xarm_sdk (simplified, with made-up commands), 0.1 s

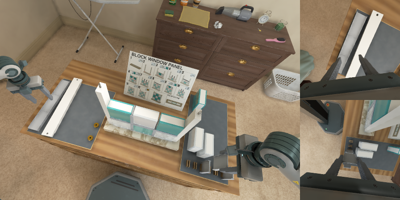R 412 -384 288, 0 -1 -100, 100 3 0, 56. L 488 549 128, 0 0 -100, 56 -83 0, 70. Base. Camera 256 -59 878, 49 5 -87, 27 -96 10
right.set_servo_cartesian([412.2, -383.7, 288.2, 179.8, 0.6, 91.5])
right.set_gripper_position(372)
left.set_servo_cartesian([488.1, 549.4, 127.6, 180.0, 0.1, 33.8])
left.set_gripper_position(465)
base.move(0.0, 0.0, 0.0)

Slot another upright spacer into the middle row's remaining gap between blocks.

right.set_servo_cartesian([411.9, -321.6, 320.9, 180.0, 0.1, 91.5])
right.set_gripper_position(306)
left.set_servo_cartesian([497.8, 558.8, 111.5, 180.0, 0.3, 22.2])
